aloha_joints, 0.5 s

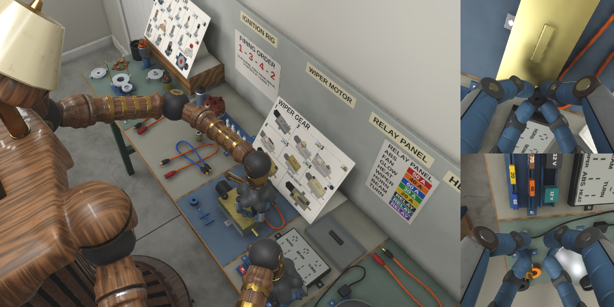R joints 104 80 -95 140 66 -90 81, 427 -513 158, 19 -15 -97, 68 -70 24, 30, tips 0 -25 179, 25 0 179, 0 25 179, -25 0 179. L joints -1 68 -80 91 -113 99 156, 553 -220 99, 1 -1 -100, 38 93 -1, 19, tips 0 20 178, 19 0 179, -1 -19 178, -19 0 179. Torso joints 375. Base. Camera 76 -760 1338, 35 51 -78, 81 -58 -1
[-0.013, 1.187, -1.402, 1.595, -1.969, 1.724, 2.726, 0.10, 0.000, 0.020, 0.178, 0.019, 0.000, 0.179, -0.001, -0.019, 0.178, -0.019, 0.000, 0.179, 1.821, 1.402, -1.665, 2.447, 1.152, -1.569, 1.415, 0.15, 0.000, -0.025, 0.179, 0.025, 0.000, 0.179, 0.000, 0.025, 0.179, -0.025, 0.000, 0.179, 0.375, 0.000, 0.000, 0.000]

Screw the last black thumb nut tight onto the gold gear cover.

[-0.025, 1.171, -1.387, 1.579, -1.978, 1.741, 2.872, 0.02, 0.000, 0.005, 0.170, -0.002, 0.001, 0.167, -0.001, -0.001, 0.168, 0.003, 0.002, 0.166, 1.821, 1.402, -1.665, 2.447, 1.152, -1.568, 1.415, 0.15, 0.000, -0.024, 0.179, 0.024, 0.000, 0.179, -0.001, 0.025, 0.178, -0.026, 0.000, 0.179, 0.375, 0.000, 0.000, 0.000]
